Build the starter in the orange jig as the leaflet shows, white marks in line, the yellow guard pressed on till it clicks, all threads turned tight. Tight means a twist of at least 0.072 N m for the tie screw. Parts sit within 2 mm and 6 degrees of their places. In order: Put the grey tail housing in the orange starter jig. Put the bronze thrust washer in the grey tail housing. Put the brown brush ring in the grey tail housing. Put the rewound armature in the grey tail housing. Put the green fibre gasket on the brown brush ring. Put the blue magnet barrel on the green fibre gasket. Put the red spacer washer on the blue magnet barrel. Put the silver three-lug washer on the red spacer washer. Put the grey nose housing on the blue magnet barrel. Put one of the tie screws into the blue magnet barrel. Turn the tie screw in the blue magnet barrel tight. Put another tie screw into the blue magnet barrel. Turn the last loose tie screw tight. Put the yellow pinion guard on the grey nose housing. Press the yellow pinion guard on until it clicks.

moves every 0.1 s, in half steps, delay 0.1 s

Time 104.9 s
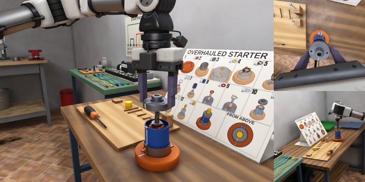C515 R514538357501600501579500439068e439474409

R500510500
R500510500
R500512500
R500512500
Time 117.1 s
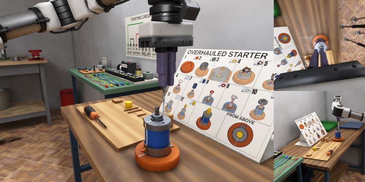C515 R518526351501600500415500447008e446478405

R500510500
R500506500
R500504500
R500504500
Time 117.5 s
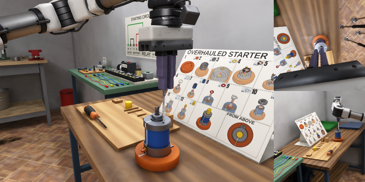C515 R518527351500600500415500447008e447479406

R500506500
R500508500
R500508500
R500506500
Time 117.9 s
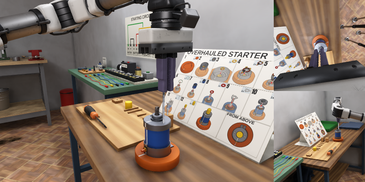C515 R518529351501600500415500447008e447479406

hold
hold
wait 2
R500516500500500503500
R500530500
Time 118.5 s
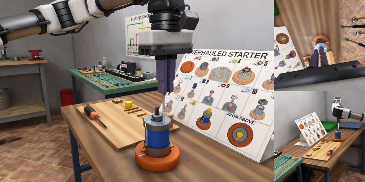C515 R518530351500600500415500447008e447480406

R500540500
R500538500
R500538500
R500538500
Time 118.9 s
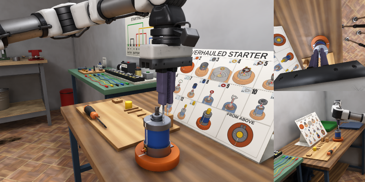C515 R518538351499600500415499447008e447483406

R500534500e500524506
R500526500
R500516500
hold
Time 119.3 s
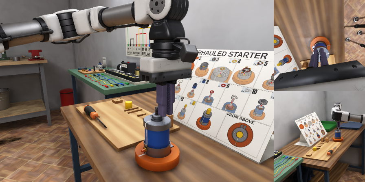C515 R518543351499600500415499447008e448487407

R500500500
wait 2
R500502500
R500506500
R500508500500500497500
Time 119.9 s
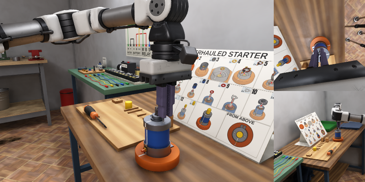C515 R518544351499600500415499447008e448487407

R500510500
R500512500
R500514500
R500510500
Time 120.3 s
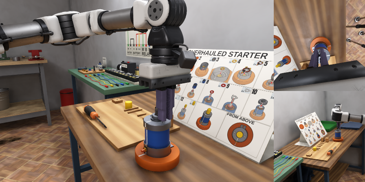C515 R518546351500600500415500447008e447488408

R500506500
R501504498
R501504498
hold
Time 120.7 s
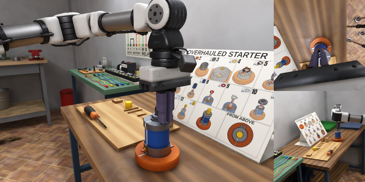C515 R518547351500600500415500447008e448489408

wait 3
R500500500500500500510
R500500500500500500505
hold
hold
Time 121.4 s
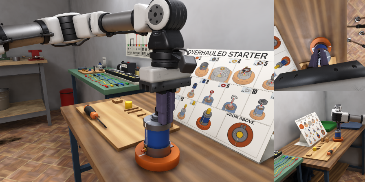C515 R518547351501600500415500447013e448489408

R500502500499480502500
R502502501500448503500
R502502504500420503500
R502502504500410500500
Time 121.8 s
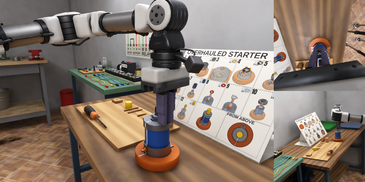C515 R518548351499600500435500424013e448488407

R502500504500426500487
R502500501500456500500
R500500500500508500500
R498500499500568500500
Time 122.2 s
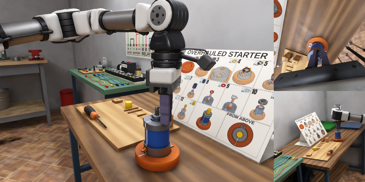C515 R519548351500600500461500408013e448486407

R497500497500610500500
R495500493501624498500
R494500495501624498500
R494500498500624500500
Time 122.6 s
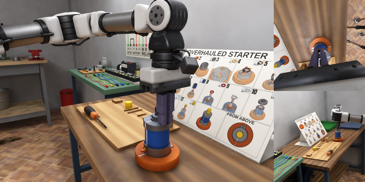C515 R518548351500600500407500463008e448489408

R494500498500602500510
R496500499500558500505
R500500500500496500500
R503500500499432502500
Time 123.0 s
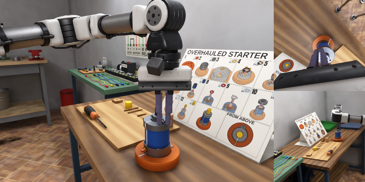C515 R517548350500600500400500499015e448491408

R506500500499392502500e503492497
R506500502500376500500
R506500505500374500500
R505500507500374500500
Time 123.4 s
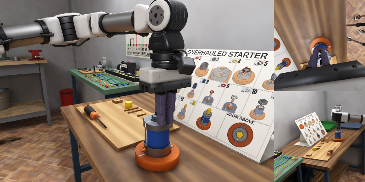C515 R518548351500600500427500432013e448488407

R503500505499400502487
R502500501499442502500
R500500500500504500500
R498500496501568498500
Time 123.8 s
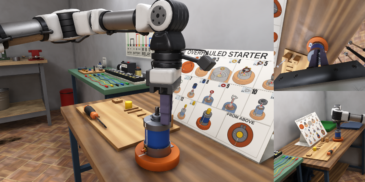C515 R518548351500600500456500410008e448486407

R497500495501610498500
R495500496500624500500
R495500496500624500500
R494500498500624500500
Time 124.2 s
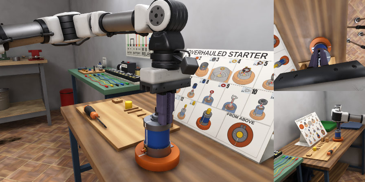C515 R518548351500600500407500463008e448489407

R494498498500600500510
R496498499500558500505
R500498500500496500500
R503498500500434500500e500500500
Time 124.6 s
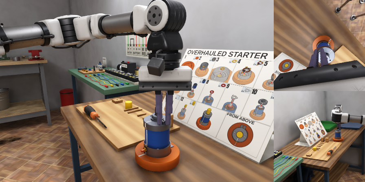C515 R517548350500600500400500505013e448490408

R506500500500392500500
R507502501499376502500
R506500505499374502500
R505500507500374500500
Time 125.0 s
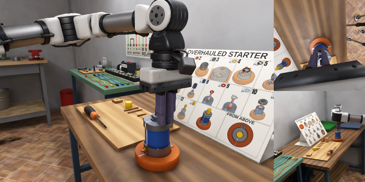C515 R518548351499600500427499432013e448489407

R503500505500398500487
R502500501500442500500
R500500500500506500500
R497500497500568500500
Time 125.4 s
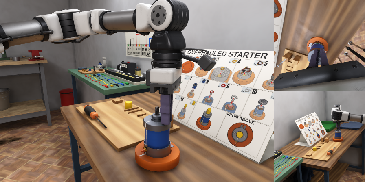C515 R519548351499600500456500410008e448487407

R495500496500608500500
R495500496501624498500
R494500498501626498500
R493500499500626500500
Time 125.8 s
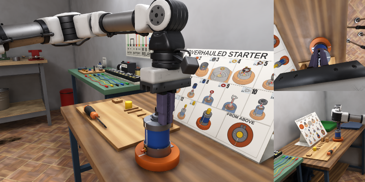C515 R518548350500600500404500474008e448489407

R494500500500600500510
R497500500500556500505
R500500500500494500500
R504500501500434500500
